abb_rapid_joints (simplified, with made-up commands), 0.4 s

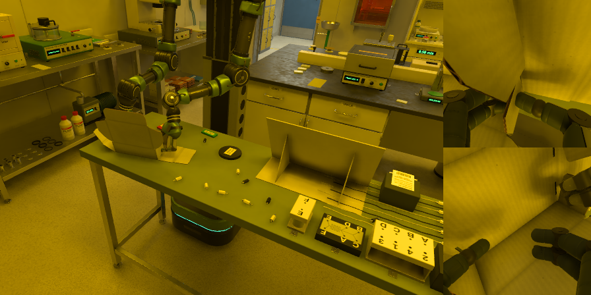R joints -10 7 83 -13 -81 -70, 552 -101 905, 25 48 -84, 1 87 50, 51, tips 0 -43 135, 12 25 130, -12 25 130. L joints -33 3 80 -37 -80 -33, 523 30 877, 53 -21 -82, -4 96 -27, 0, tips 0 5 127, 12 -9 130, -12 -9 130. Torso joints 793. Base. Camera 1390 814 1608, -75 -41 -52, -50 87 4
T_ROB_R: MoveAbsJ [-10.2,6.5,83.3,-13.0,-81.3,-69.9], v10, fine, tool0;
T_ROB_R: g_MoveTo 50.9;
T_ROB_R: Set_thumb [0.0,-43.3,135.3];
T_ROB_R: Set_index [11.5,24.7,130.5];
T_ROB_R: Set_middle [-11.5,24.7,130.5];
T_ROB_L: MoveAbsJ [-33.1,2.6,79.7,-37.1,-79.8,-33.2], v10, fine, tool0;
T_ROB_L: g_MoveTo 0.0;
T_ROB_L: Set_thumb [0.0,5.1,127.2];
T_ROB_L: Set_index [11.5,-9.2,130.4];
T_ROB_L: Set_middle [-11.5,-9.1,130.3];
Set_torso [793.1];
Set_base [0.0,0.0,0.0];

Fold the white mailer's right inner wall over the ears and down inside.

T_ROB_R: MoveAbsJ [2.2,13.3,84.8,-8.3,-93.4,-91.7], v300, fine, tool0;
T_ROB_R: g_MoveTo 34.6;
T_ROB_R: Set_thumb [0.0,-29.8,130.9];
T_ROB_R: Set_index [11.5,23.7,130.4];
T_ROB_R: Set_middle [-11.5,23.7,130.4];
T_ROB_L: MoveAbsJ [-32.9,3.0,78.5,-37.0,-79.2,-33.1], v20, fine, tool0;
T_ROB_L: Set_thumb [0.0,0.8,126.6];
T_ROB_L: Set_index [11.5,2.0,122.2];
T_ROB_L: Set_middle [-11.5,-0.9,126.2];
Set_base [-0.2,0.0,0.0];
